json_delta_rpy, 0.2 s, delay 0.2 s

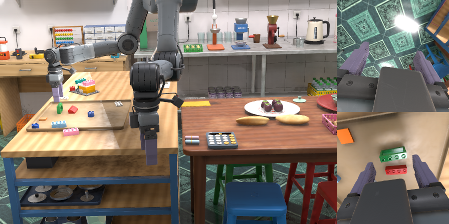R 498 -319 932, 0 -1 -100, -15 -99 1, 78. L 203 737 1051, 0 0 -100, 0 -100 0, 94. Base. Camera 343 1828 1527, -17 -93 -31, -98 19 -3

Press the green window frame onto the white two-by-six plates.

{"right": {"position": {"x": 0.0, "y": 0.1, "z": -11.0}, "rotation": {"roll": 0.2, "pitch": -0.4, "yaw": 0.0}, "grip": 0.76}}
